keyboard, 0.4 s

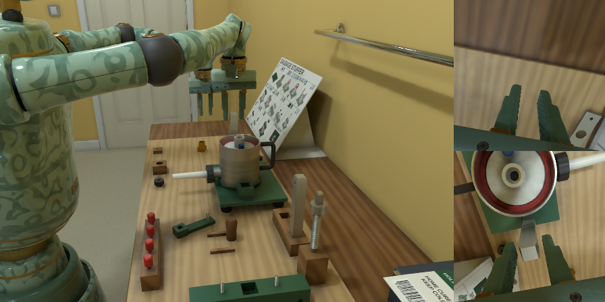R 15 287 913, 0 100 0, -99 0 -16, 32. L -79 371 1223, 0 100 0, 99 0 13, 22. Base. Camera 485, 0 39 92, 100 1 0

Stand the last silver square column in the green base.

R> r38
